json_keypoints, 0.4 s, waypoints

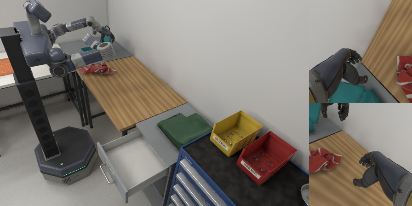R 471 42 1033, 8 8 -99, 99 14 9, 58, tips 15 11 124, 21 83 126, 4 83 126, -13 83 122, -28 85 110. L 604 275 1054, 18 20 -96, -91 42 -9, 57, tips 15 -11 124, 21 -83 125, 4 -83 125, -13 -83 122, -28 -85 110. Base. Camera -90 -1440 1857, 46 62 -63, 83 -55 8
{"right": {"points": [461.2, 32.1, 1152.3, 432.3, 36.2, 1029.6, 508.8, 47.2, 1036.5], "thumb": [15.1, 10.5, 124.5], "index": [21.1, 83.3, 125.8], "middle": [3.8, 83.0, 125.5], "ring": [-12.8, 83.1, 121.7], "little": [-28.1, 85.4, 109.6]}, "left": {"points": [582.0, 250.3, 1169.1, 569.1, 290.6, 1050.4, 638.9, 258.5, 1057.0], "thumb": [15.4, -10.6, 123.9], "index": [21.0, -82.9, 125.4], "middle": [3.9, -82.7, 125.1], "ring": [-12.7, -83.4, 121.6], "little": [-27.7, -85.0, 109.6]}, "base": [0.0, 0.0, 0.000]}

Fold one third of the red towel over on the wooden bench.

{"right": {"points": [464.4, 37.4, 1149.8, 436.5, 39.1, 1027.2, 510.3, 51.8, 1033.6], "thumb": [15.2, 13.6, 124.5], "index": [21.1, 82.3, 125.8], "middle": [3.7, 81.5, 125.5], "ring": [-12.7, 83.3, 121.7], "little": [-27.1, 84.4, 109.5]}, "left": {"points": [574.2, 255.1, 1165.9, 561.6, 294.3, 1047.1, 629.8, 263.4, 1053.4], "thumb": [15.4, -12.1, 123.9], "index": [20.9, -82.4, 125.4], "ring": [-12.7, -81.9, 121.6], "little": [-27.6, -85.0, 109.6]}, "base": [0.0, 0.2, 0.000]}
